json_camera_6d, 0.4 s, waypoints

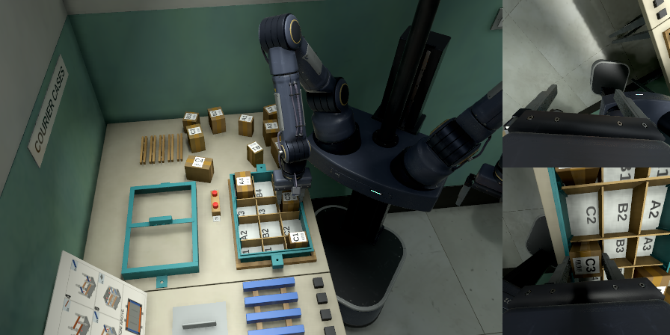R 123 100 1345, 0 67 74, -99 8 -8, 58. L 568 104 1018, 1 67 74, -84 -40 37, 110. Base. Camera 1135, 0 -67 -74
{"right": {"position": [0.123, 0.100, 1.345], "rotation": [0.113, 0.735, -0.669, -0.994, 0.083, -0.078], "gripper": 0.058}, "left": {"position": [0.568, 0.104, 1.018], "rotation": [-0.549, 0.620, -0.560, -0.836, -0.403, 0.373], "gripper": 0.110}, "base": [0.000, 0.000, 0.000]}

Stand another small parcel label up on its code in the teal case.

{"right": {"position": [0.118, 0.065, 1.325], "rotation": [0.100, 0.737, -0.669, -0.995, 0.076, -0.065], "gripper": 0.058}, "left": {"position": [0.568, 0.104, 1.018], "rotation": [-0.549, 0.619, -0.561, -0.836, -0.403, 0.373], "gripper": 0.110}, "base": [0.000, 0.000, 0.000]}
